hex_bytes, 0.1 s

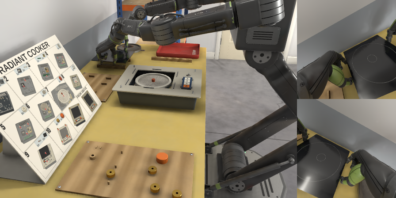R -163 459 1437, -5 97 -23, -98 0 20, 33, tips 14 14 125, 15 79 126, 6 44 75, -10 40 67, -22 39 60. L -202 460 1249, 4 97 23, 98 0 -19, 32, tips 14 -14 124, 15 -79 125, 6 -43 74, -10 -40 66, -22 -39 60. Base. Camera 506, 0 47 88, 100 0 0

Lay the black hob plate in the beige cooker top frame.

82A7FF761800800800AC080080080080080080080080080080080080080080080081F801771800800800AC3800800800800800800800800800800800800800800800800800800
